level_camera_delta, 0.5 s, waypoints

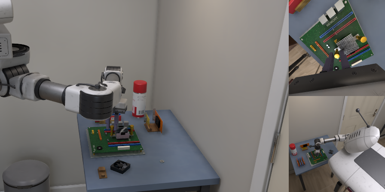R -94 652 1316, 0 100 0, 99 0 -15, 21. Base. Camera 725, 2 36 93, 100 -6 0

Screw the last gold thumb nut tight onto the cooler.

R501500501500369500500 B500500500
